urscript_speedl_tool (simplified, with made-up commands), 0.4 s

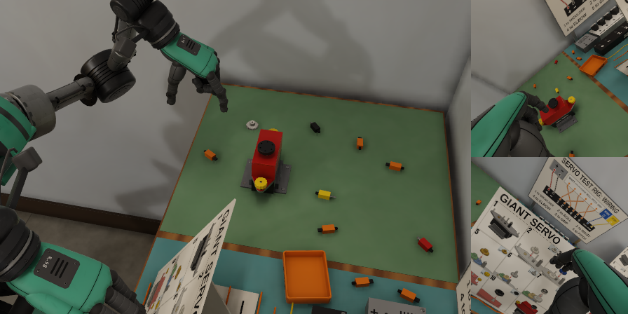R -179 592 300, 0 100 0, 98 0 -22, 96, tips 15 -12 123, 21 106 124, 4 106 125, -13 107 122, -28 104 102. L -76 627 741, 0 100 0, -98 0 22, 62, tips 15 7 124, 15 -96 125, 6 -43 75, -10 -41 66, -21 -39 60. Base. Camera 1645, -1 72 69, 100 1 0

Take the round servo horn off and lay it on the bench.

right: speedl(in_tool([0.000, 0.000, 0.000, 0.00, 0.00, 0.00]), a=5)
right: rq_move(0)
right: set_thumb([0.000, 0.000, 0.000])
right: set_index([0.000, 0.000, 0.000])
right: set_middle([0.000, 0.000, 0.000])
right: set_ring([0.000, 0.000, 0.000])
right: set_little([0.000, 0.000, 0.000])
left: speedl(in_tool([-0.009, -0.056, 0.021, 0.00, 0.00, 0.00]), a=5)
left: rq_move(163)
left: set_thumb([0.001, -0.041, 0.001])
left: set_index([0.001, 0.020, 0.001])
left: set_middle([0.000, 0.000, 0.000])
left: set_ring([0.000, 0.000, 0.000])
left: set_little([0.000, 0.000, 0.000])
set_base([0.000, 0.000, 0.000])
